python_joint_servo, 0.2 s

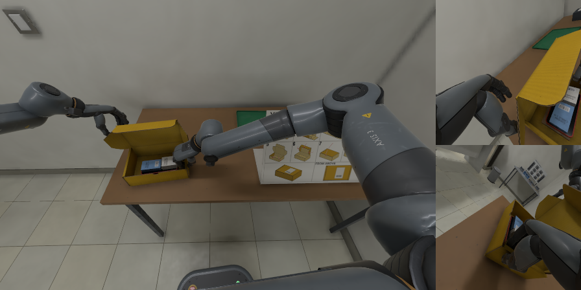R joints 83 39 -103 101 77 -20 -2, 530 74 809, 13 2 -99, 9 100 3, 4, tips 16 36 123, 24 55 125, 6 58 124, -14 61 120. L joints 88 77 -117 73 -21 38 130, 645 321 931, -11 -18 -98, -88 47 1, 52, tips 15 -12 124, 27 -81 125, 6 -81 125, -16 -81 121. Torso joints 625. Base. Head -7 49. Camera 128 -9 1378, 66 -8 -75, -12 -99 0
right.servo_j([1.451, 0.687, -1.798, 1.757, 1.340, -0.344, -0.040])
right.gripper.move(0.004)
right.move_thumb(0.016, 0.036, 0.123)
right.move_index(0.024, 0.055, 0.125)
right.move_middle(0.006, 0.058, 0.124)
right.move_ring(-0.014, 0.061, 0.120)
left.servo_j([1.535, 1.342, -2.040, 1.266, -0.360, 0.669, 2.262])
left.gripper.move(0.052)
left.move_thumb(0.015, -0.012, 0.124)
left.move_index(0.027, -0.081, 0.125)
left.move_middle(0.006, -0.081, 0.125)
left.move_ring(-0.016, -0.081, 0.121)
torso.move(0.625)
base.move(0.000, 0.000, 0.000)
head.move(-0.120, 0.849)

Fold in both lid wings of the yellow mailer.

right.servo_j([1.450, 0.686, -1.797, 1.757, 1.333, -0.345, -0.034])
right.gripper.move(0.000)
right.move_thumb(0.022, 0.069, 0.106)
right.move_index(0.022, 0.032, 0.114)
right.move_middle(0.006, 0.050, 0.120)
right.move_ring(-0.014, 0.057, 0.119)
left.servo_j([1.469, 1.399, -1.978, 1.355, -0.283, 0.615, 2.221])
left.gripper.move(0.051)
left.move_thumb(0.017, -0.013, 0.124)
left.move_index(0.027, -0.080, 0.125)
